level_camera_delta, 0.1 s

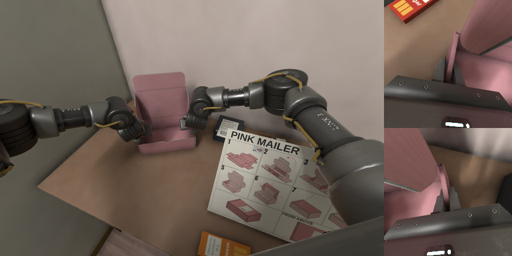R -6 548 552, -10 78 62, 98 -1 18, 9. L -237 550 504, -13 78 61, 98 2 19, 17. Base. Camera 593, 0 71 70, 100 0 0

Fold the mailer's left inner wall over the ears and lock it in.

R498507502504497501491 L499513505503499503509 B500500500
